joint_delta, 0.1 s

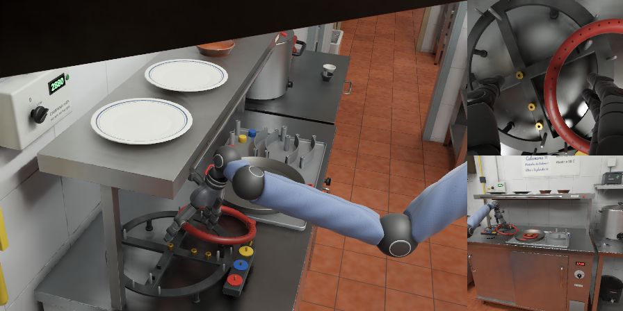R joints 33 5 6 79 43 -91 86, 969 -426 101, 37 -5 -93, -68 -69 -23, 138, tips 0 -81 180, 15 81 181, -15 79 180. Torso joints 938. Base. Camera 959 775 1070, -8 -86 -51, -100 6 5

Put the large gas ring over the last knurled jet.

R478457604552435518412512t500494497i500504498m500506498 B500500500
